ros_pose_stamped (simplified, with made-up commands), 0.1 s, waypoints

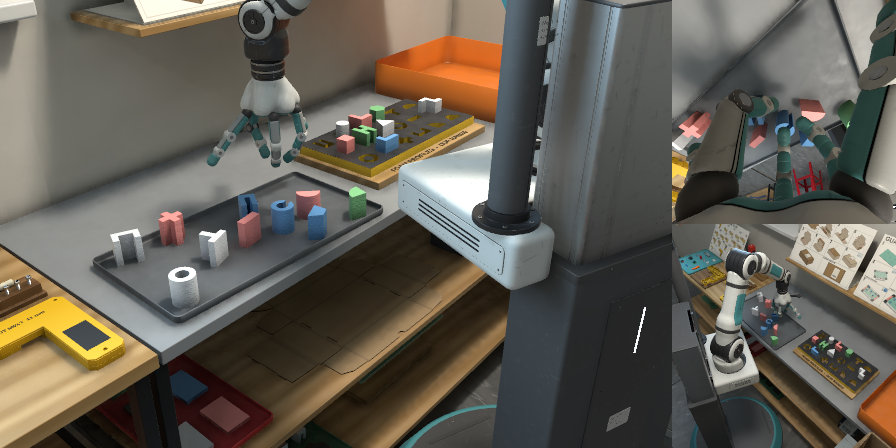R 438 309 900, 0 -1 -100, -95 -32 0, 32, tips 0 -24 146, 113 -37 129, 14 20 146, -14 19 146, -113 -37 129. Base. Camera -677 764 1410, 78 -41 -48, -47 -88 -2
pose: {position: {x: 0.4381, y: 0.3088, z: 0.8998}, orientation: {x: 0.811, y: -0.585, z: 0.002, w: 0.003}}
gripper: {position: 0.0319}
thumb: {thumb_x: 0.0000, thumb_y: -0.0238, thumb_z: 0.1465}
index: {index_x: 0.1127, index_y: -0.0367, index_z: 0.1289}
middle: {middle_x: 0.0139, middle_y: 0.0196, middle_z: 0.1464}
ring: {ring_x: -0.0143, ring_y: 0.0195, ring_z: 0.1464}
little: {little_x: -0.1131, little_y: -0.0368, little_z: 0.1288}
base: {forward: 0.0000, left: 0.0000, turn_left: 0.000}

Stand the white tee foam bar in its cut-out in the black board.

pose: {position: {x: 0.4042, y: 0.3624, z: 0.8987}, orientation: {x: 0.845, y: -0.534, z: -0.001, w: 0.001}}
gripper: {position: 0.0323}
thumb: {thumb_x: 0.0000, thumb_y: -0.0236, thumb_z: 0.1464}
index: {index_x: 0.1128, index_y: -0.0364, index_z: 0.1295}
middle: {middle_x: 0.0144, middle_y: 0.0187, middle_z: 0.1466}
ring: {ring_x: -0.0143, ring_y: 0.0196, ring_z: 0.1463}
little: {little_x: -0.1133, little_y: -0.0369, little_z: 0.1283}
base: {forward: 0.0004, left: 0.0000, turn_left: 0.000}
